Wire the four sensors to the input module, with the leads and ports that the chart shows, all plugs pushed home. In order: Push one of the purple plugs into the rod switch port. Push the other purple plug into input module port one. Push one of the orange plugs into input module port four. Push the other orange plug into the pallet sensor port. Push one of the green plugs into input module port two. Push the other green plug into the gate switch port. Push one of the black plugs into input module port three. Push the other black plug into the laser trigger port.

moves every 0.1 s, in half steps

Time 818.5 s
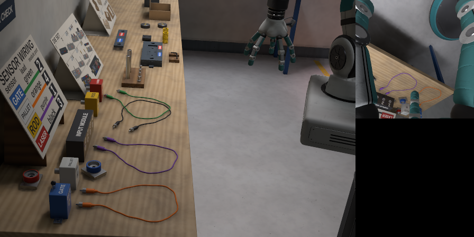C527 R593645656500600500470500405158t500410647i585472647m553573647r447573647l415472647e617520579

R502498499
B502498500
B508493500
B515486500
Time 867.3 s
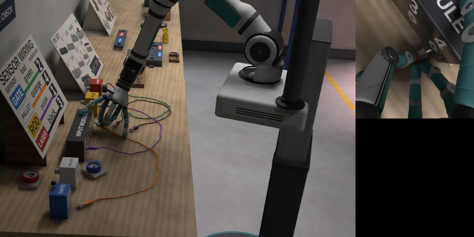C527 R445717645458580457488542590007t500491645i591470644m506511646r494511646l411471645e514575655

R500520500500500500500m487476479
R503514501
R502510499t500523482i496504503m487480484r512480484
hold
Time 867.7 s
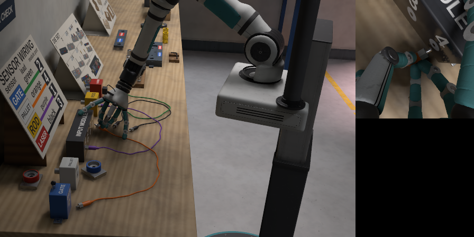C527 R445718645458580456487543589007t500492644i595466642m506512646r494512646l411469645e513577656

R501508497
hold
Rt500521485i495505503
R498508494
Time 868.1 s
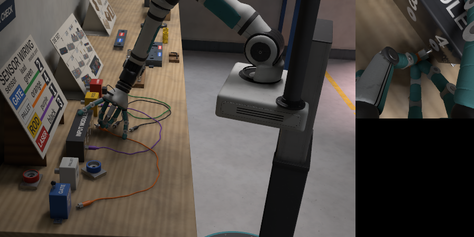C527 R445718645459580456487543589007t500493643i595466642m506512646r494512646l411469645e513577656

R494510492
R492510492
R491508495
R490508496
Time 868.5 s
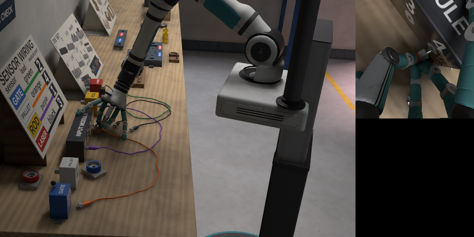C527 R443719644459580456487543589007t500493643i596466641m506512646r494512646l407467643e512578655

R490508496
R491504499
R492498501
R493492503504502498500
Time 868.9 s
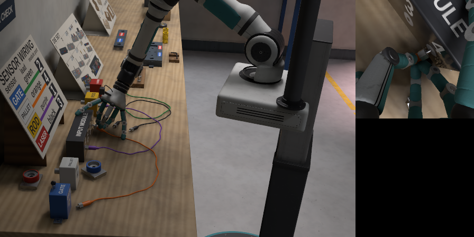C527 R443718644459580456487543589007t500493643i596467641m505512646r493512646l408469644e512578655

R496486506503500497500
R497482508502498495500
R495480509501498493500
R495480509502500495500
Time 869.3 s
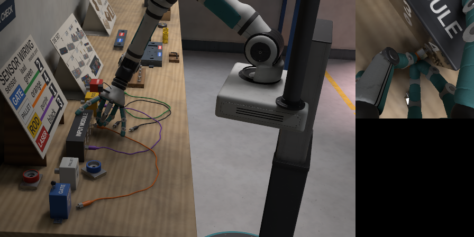C527 R443716645463582456488543590006t500492644i592470644m504511645r492511646l410471645e513576655

R496484506503500497500t500522483i496502502m490480485r515481484
hold
Rm490480484r514481483
R499494503
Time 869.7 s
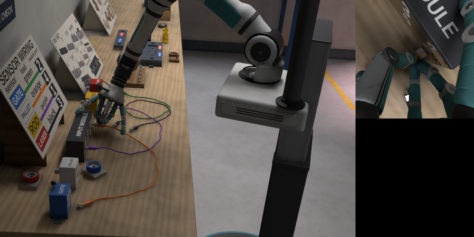C527 R442715646464583457488542590005t500492644i590471645m504511645r492511646l411471645e514575654

hold
hold
R496494502
R494494500
R490494502
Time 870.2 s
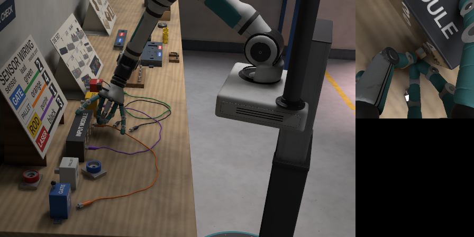C527 R442715646464583457488542590005t500492644i589471645m503511645r492510646l411471645e514575654

R487496501
R486496502
R484496502
R481496501
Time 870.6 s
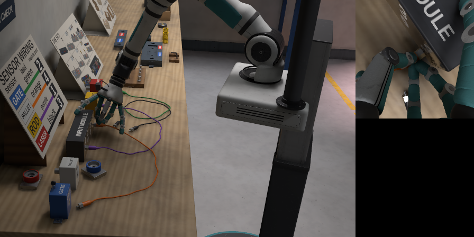C527 R441715646465583456488542590006t500492644i589471645m502510644r491510646l411471645e513576654

R479496502
R486496502
hold
hold
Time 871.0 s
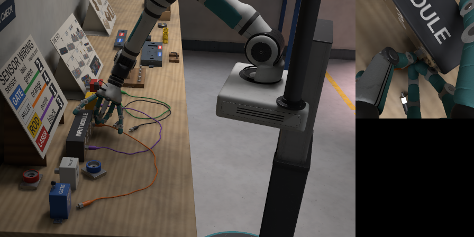C527 R440714646465583456488542590006t500491644i589471645m501510644r490509646l411471645e513576654

R494498500t500520485i502499499m493484488r515484486l498500499
R498498501t500509493i511497494m499492495r509492493l489497494
R503498501t500495500i516495491m506503501r501502499l482494488
R504496500t500493502i518494488m506503503r501503501l483494489
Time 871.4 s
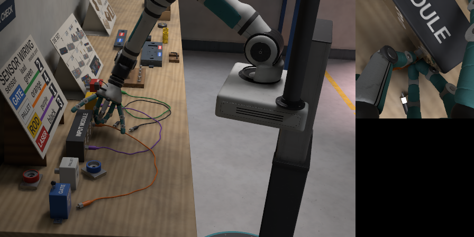C527 R440714646464583457488542590007t500489644i601467639m504510644r490510645l398467638e513576654

R506484500500500500500t500489503i514495489m509507503r498507501l488496491
R511466500t500486503i509497492m512510503r496508501l492497493
R522438501t500492501m513510502
R532416498t500497500i503499498m512509502l498499498
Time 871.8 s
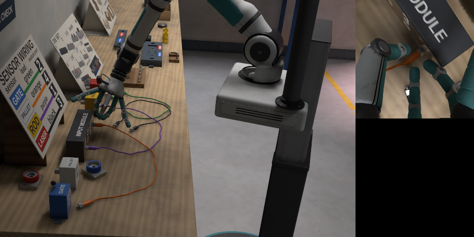C527 R443706646464583457488542590031t500476647i612464630m515519647r487518646l391464633e517570653

R542408480501498497500m504503501
R547416457504496494500m498499500
R539444423508494492500m496497499l496499496
R531470398509492490500
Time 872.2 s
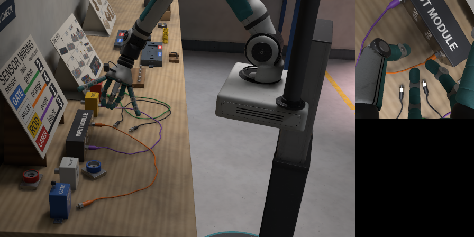C527 R452691634468586459487539591032t500477647i613463629m515520647r486519646l391464633e529556644

R526488387512492486500
R524492386514492486500m499499500
R526496385514490488500
R526496387514490488500
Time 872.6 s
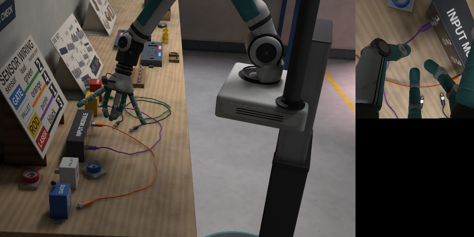C527 R457690609480592467485530594031t500477647i613463629m514519647r486519646l391465633e532552630

R526496387516490487500
R525496388516490487500
R526498387516490487500
R526500387516490487500
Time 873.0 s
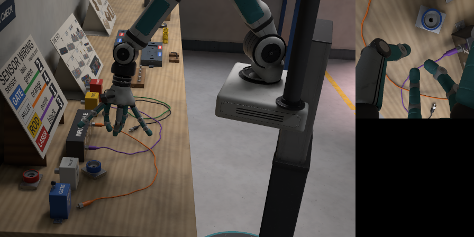C527 R462690585491597478480519596030t500477647i613463629m514519647r486519646l391465633e533552617

R526504387515490489500
R525512388515492489500
R524526392513492490500
R524540401512492493500
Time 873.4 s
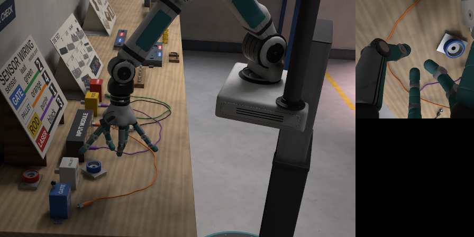C527 R468695561500599489474510596030t500477647i613463629m514519647r486519646l391465633e531557603

R521548420508494494500
R518546438505496496500
R512534460
R508520477500500500500
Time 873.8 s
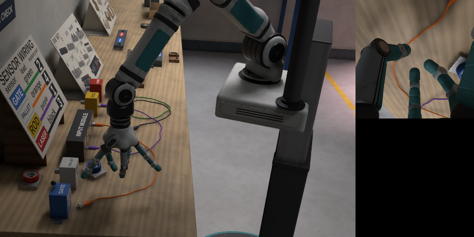C527 R470704549502600494472507596030t500477647i613463629m514519647r486519646l391465633e527566592

R504508490
hold
hold
hold
R499506503
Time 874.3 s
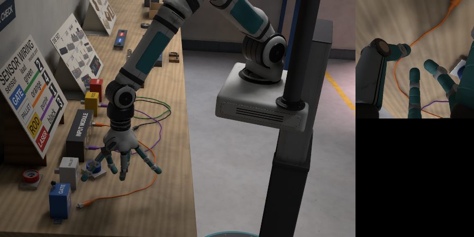C527 R470705548502600493472507596030t500477647i613463629m514519647r486519646l391465633e527567591

R494518500
R488534498
R483544496
R486550497499500503500
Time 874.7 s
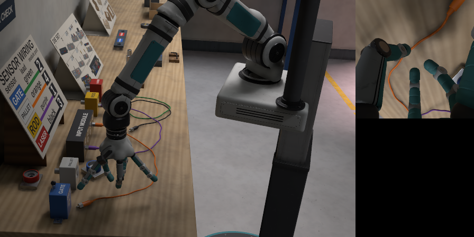C527 R467713548503600494472507596030t500477647i613463629m514519647r486519646l391465633e523572589

R488550498
R496544500
R498534501
R503522501
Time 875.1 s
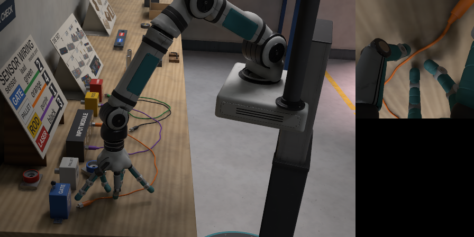C527 R466722548502600493472507596030t500477647i613463629m514519647r486519646l391465633e518579587

R503514501t500502500m499499500r501499500l496499496
R503508501t500505500m497496500r503496500
R503506501t500505500
Rt500505500m497496500r503497500
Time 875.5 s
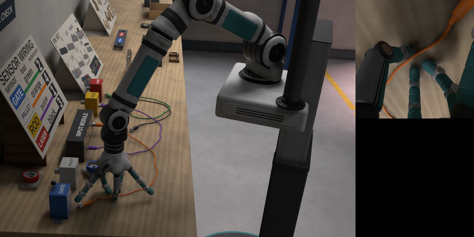C527 R466723548501600493472507596022t500481647i613463629m511515646r489515646l391465633e518580586

Rt500505500m497496501r503497501
Rt500505500m498497501r502497501
Rt500505500m498497501r502497501
R510506502t500506500m497496500r503496500
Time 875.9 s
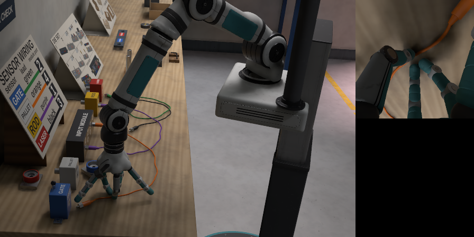C527 R465723548501600493472507596011t500487647i613463629m508511647r492511647l391465633e518581586

R518506506t500506500m497496500r503496500
R531504511t500506499m497496500r502496500
R541504515t500506499m497497500r502496500
R546504517t500505500m495498502r503497502
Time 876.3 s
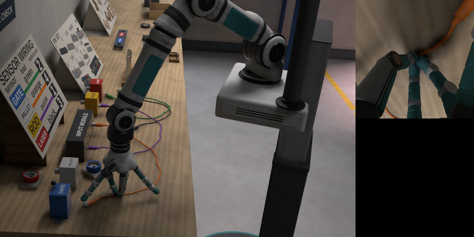C527 R471724549501600493472507596000t500493647i613463629m507505646r495506646l391465633e519578587

R549504519t500505500m494497503r504496503
R549506519t500507500m493497502r504496502
R552510520m492497499r504495499
R552512520t500512495m491498497r504495497
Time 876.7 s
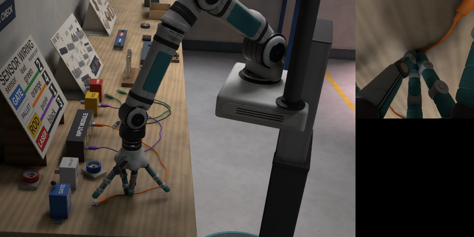C527 R479723552500600492472507596000t500492651i613463629m509501650r497504650l391465633e523574587

R550512520t500524486i497501503m483489490r511486490l498499498
R542510517t500534476i494502505m477481482r517478482l501500501
R531510513t500536473i494502505m477479479r518475479l504501503
Ri494502505l505502504
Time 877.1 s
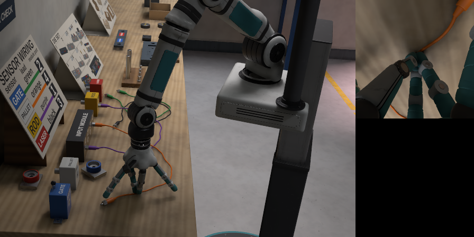C527 R485723554500600492472507596000t500495649i607465634m509499649r500505649l394466636e525571588

R514510507i494502505l505502504
Ri494502505l506502504
Ri494502504l506502504
Rt500533475i495502503m477480481r515474480l504501502
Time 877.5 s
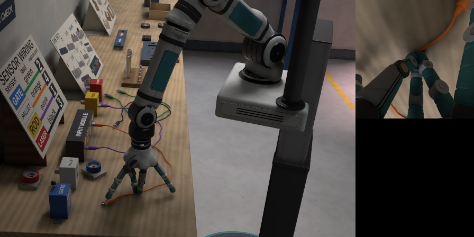C527 R485723554500600492472507596000t500495649i600467639m510499649r500505649l401468640e525571588

R511508506t500523484i500500499m483487487r509482487l497499498
R511504506t500502494i509497493m494504496r496499496l490497493
R509496505t500484497i512496491m503517498r488511498l488496491
R506482504t500481498i510497492m506519499r486514499l491497493
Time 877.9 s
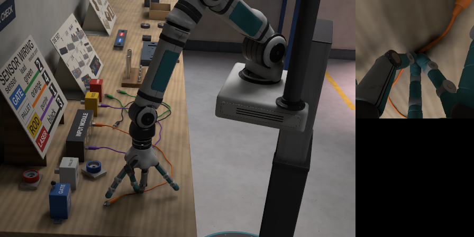C527 R486723555501600493472507596006t500488646i608465633m509506647r494509647l392465634e525571588

R503456503t500483500i507498494m506519501r488513501l495498495
R503436503t500493501m503510500r494507500l496499496
R503424501t500499500m500504499
R503420501l497499498
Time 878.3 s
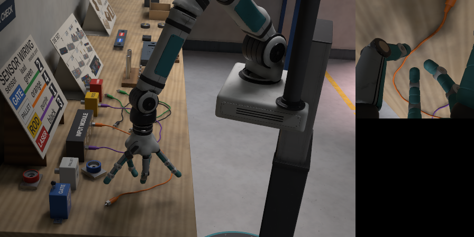C527 R486709555501600493472507596030t500477647i613463629m513519647r486518647l390465632e531563592

R503426501
R503440501l497499497
R503458501l498499498
R503474501
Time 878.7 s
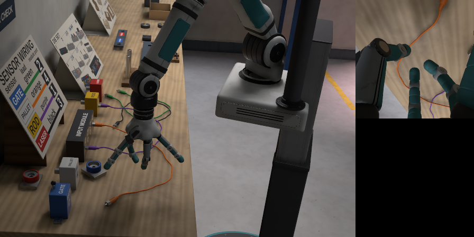C527 R486698555501600493472507596030t500477646i613463629m513519646r486519647l387463629e537556596

R501488502
R501496502
hold
hold
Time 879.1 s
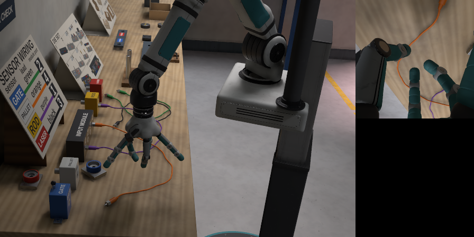C527 R486697555501600493472507596030t500477646i613463629m513519646r486519647l387463629e538555597

R491504495500498500500
R481508491497492499500
R470514486495474498500
R465516484491456495500
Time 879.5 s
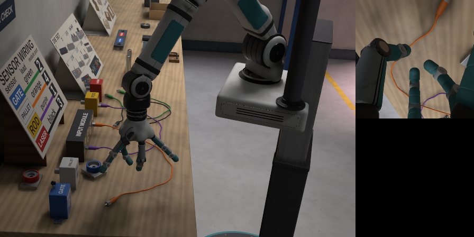C527 R481699552504600491460510591030t500477646i613463629m513519646r486519647l387463629e534558595

R464516482489446494500
R465514484488442492500
R467514483489446494500
R470514485491456495500
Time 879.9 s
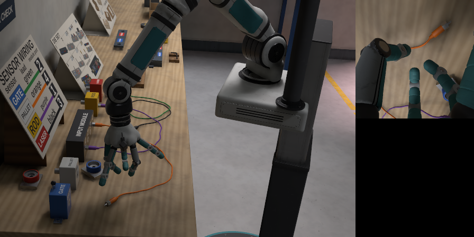C527 R473703548514598487429519567030t500477646i613463629m513519646r486519647l387463629e526566594

R475512487496474495500
R481508491
R490504496
hold
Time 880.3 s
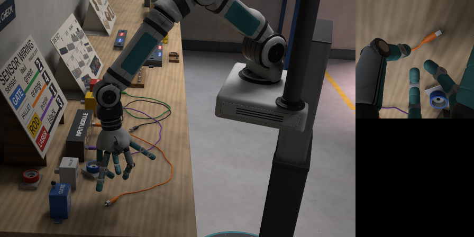C527 R470705546517598487424521562030t500477646i613463629m513519646r486519647l387463629e522571592

hold
hold
R498506496
R494516490
R488530481
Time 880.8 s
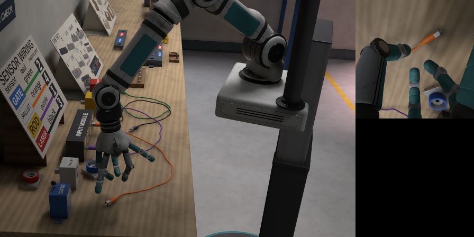C527 R469707545517598487424521562030t500477646i613463629m513519646r486519647l387463629e521573591

R482542477499502503500
R485550480
R489550485
R494544492
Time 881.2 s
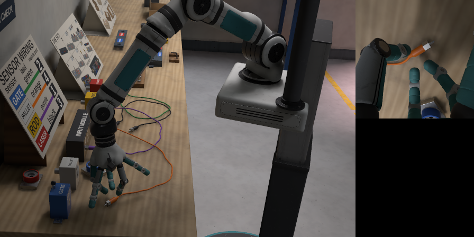C527 R465717541516598487425521562030t500477646i613463629m513519646r486519647l387463629e516582587

R499536498
R501524502
R503514501t500501500m500499500r502498500
R503506501t500505500m498496500r503496500
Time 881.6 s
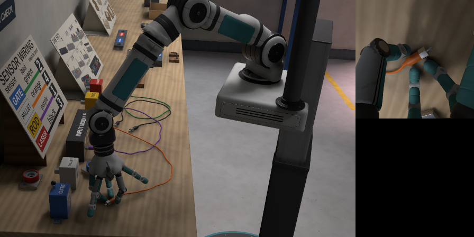C527 R465723540516598487425521562029t500477646i613463629m513519646r486517646l387463629e514587586

R503504501r503497500
R503504501t500505500m498497500r503497500
Rt500505500m498497501r503497501
R505504502t500505500m498498501
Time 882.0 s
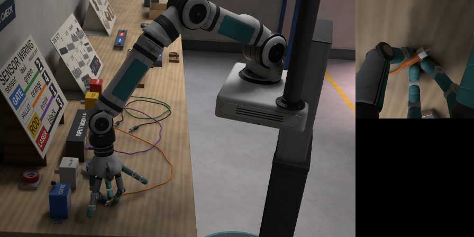C527 R464723540515598487425520562017t500483647i613463629m510514646r490512646l387463629e514587586

Rt500501500m498498501r501500501
Rt500499499m497497500r499502500
Rt500499499m497497500
Rt500507497i499500501m498498498r503497498l501500501
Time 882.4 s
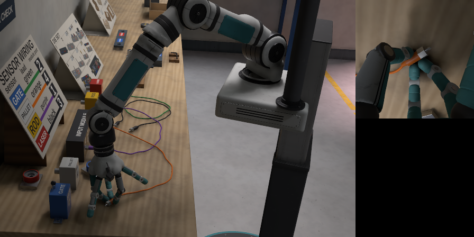C527 R464723540515598487425520562014t500482647i613463629m508510646r491512646l387463629e514587586

Rt500509497i497501503m500499499l503501503
R505500502i496501504r503496499
R503486501i496501504
R500468500499500503500t500506497i498501502m499497498
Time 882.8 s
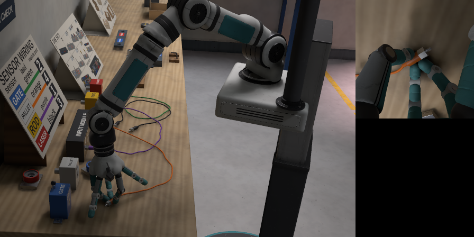C527 R465723540516598487425520562011t500486646i610464632m508511646r492511646l390464632e514587586

R501438502494508502500m498496498r501495498
R502414506490516502500r502495497
R498404512484528504500t500504498m497495497r502494497l501501501
R494410518479540507500t500505498i499500500r503494497l502501501
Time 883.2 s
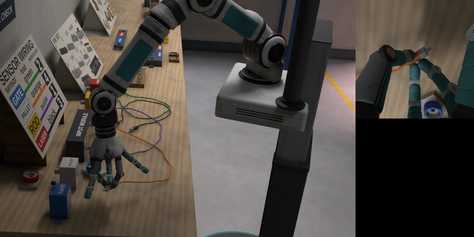C527 R464707541511597478432523569009t500488646i609465633m508511646r493510646l390464632e520574591

R485424532475546508500t500506497i499500501m496494497r503494496l502501501
R476442547474548511500t500507496i499500501m496494496r504493496l503501502
R467466557475548513500t500508496i496501503m495493496r504492495l504501503
R465486560478546516500t500509495i498500501m495493495r505491494
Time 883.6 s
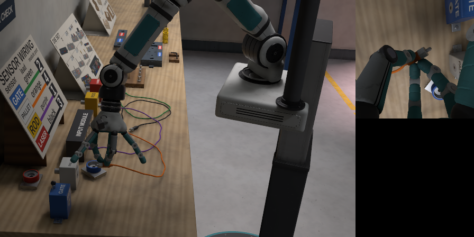C527 R458694549492591460457533584009t500488645i607465634m507510646r493510646l394466635e526562603

R468504553483538516500m495492495l504501503
R476514541488530514500t500510494i498501502m495491494r506490493l503501503
R479518533489526511500i495502504m495490493r506489493l503501502
R480520530491524510500t500511494i495502503m494489493r507488492l503501502
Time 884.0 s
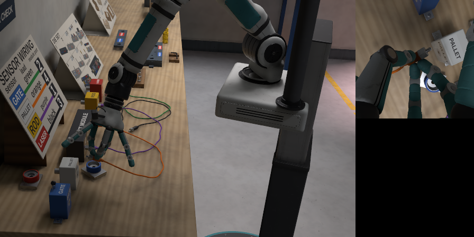C527 R451697558473585455475539588008t500489645i604466637m507511646r493510646l398467638e525561607

R487530521493522509500i499500500l501500500
R492536508493518509500t500512493i499500501m493488492r508487491l502501501
R494540502495518509500i497501502m493487491r508486490
R493544503497516508500t500513492m492487490l503501502
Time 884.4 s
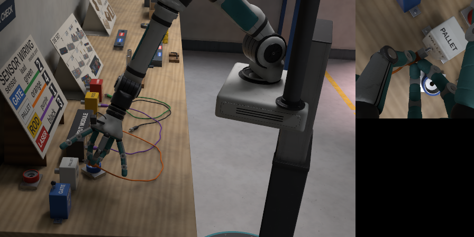C527 R448704560462581456485542589008t500489645i601467639m507511646r493510646l400468639e521565606

R493554503t500514492i499501501m492486490r509485489
R493556503t500514491i498501501m491485489r510484488l502501502
R494548502
R496534502t500515490m490484488r510483487l502501501
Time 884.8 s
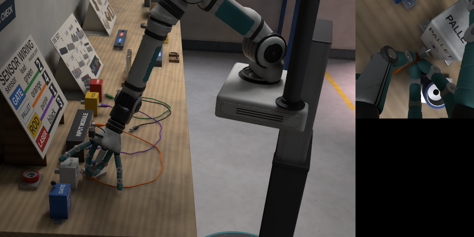C527 R446716561459580457487542590007t500490645i597468641m507511646r494510646l402469641e514574604

R498522501t500515490i497501501m490483487r510482486
R500512500
Rt500516490i496502502m489482486r511481485l503502502
R502506499501502502500t500517489m489481485r512480484l504502502
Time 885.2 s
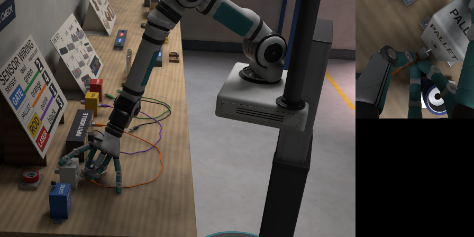C527 R446719561459580456487543589007t500490644i598467640m506511646r494510646l403467641e512576603

hold
Rt500518488m488480484r513479483l505503503
Rm487480483r513478482
R499506503t500519487m487479482r513478481
R495506504
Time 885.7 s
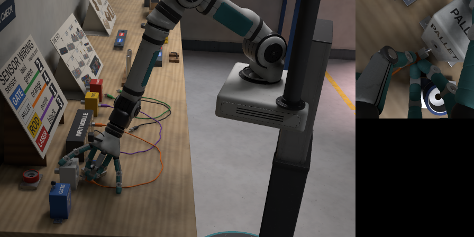C527 R446719561459580456487543589007t500490644i598467639m506511646r494510646l404466641e512577603

R493506503r514477481l506504504
R490506502
R487506501m487478481l506505504
R487506501
